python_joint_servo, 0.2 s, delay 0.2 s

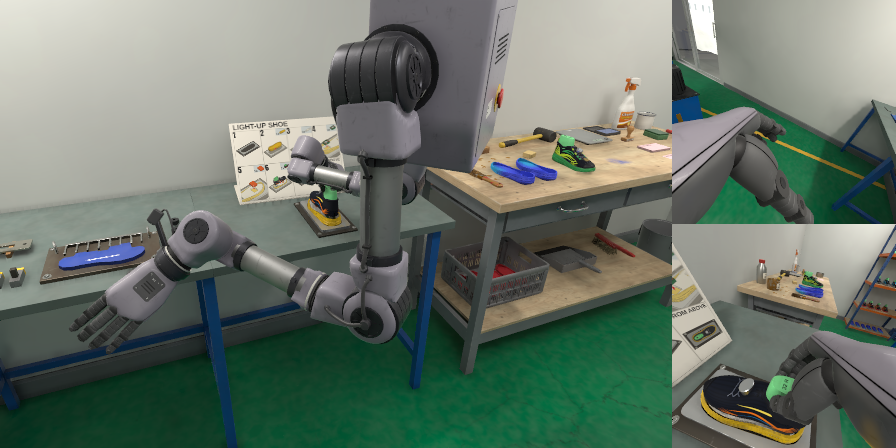R joints 9 4 83 -39 -101 136, 427 -438 979, 30 -28 -91, -69 -73 0, 21, tips 15 28 124, 22 63 125, 5 66 126, -12 43 56, -28 40 51. L joints -10 4 112 -40 -67 118, 452 395 1065, 72 2 -69, 7 -100 4, 96, tips 15 12 123, 26 -105 124, 5 -106 125, -16 -106 122, -40 -102 103. Torso joints 639. Base. Camera -172 797 1571, 37 -80 -47, -90 -43 1
right.servo_j([0.155, 0.070, 1.452, -0.678, -1.767, 2.371])
right.gripper.move(0.021)
right.move_thumb(0.015, 0.028, 0.124)
right.move_index(0.022, 0.063, 0.125)
right.move_middle(0.005, 0.066, 0.126)
right.move_ring(-0.012, 0.043, 0.056)
right.move_little(-0.028, 0.040, 0.051)
left.servo_j([-0.181, 0.066, 1.958, -0.690, -1.169, 2.052])
left.gripper.move(0.096)
left.move_thumb(0.015, 0.012, 0.123)
left.move_index(0.026, -0.105, 0.124)
left.move_middle(0.005, -0.106, 0.125)
left.move_ring(-0.016, -0.106, 0.122)
left.move_little(-0.040, -0.102, 0.103)
torso.move(0.639)
base.move(0.000, 0.000, 0.000)

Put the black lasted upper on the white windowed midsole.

right.servo_j([0.155, 0.058, 1.402, -0.721, -1.726, 2.403])
right.gripper.move(0.006)
right.move_thumb(0.018, 0.056, 0.113)
right.move_index(0.021, 0.049, 0.120)
right.move_middle(0.005, 0.049, 0.119)
right.move_ring(-0.012, 0.042, 0.056)
right.move_little(-0.027, 0.040, 0.051)
left.servo_j([-0.180, 0.064, 1.957, -0.691, -1.169, 2.052])
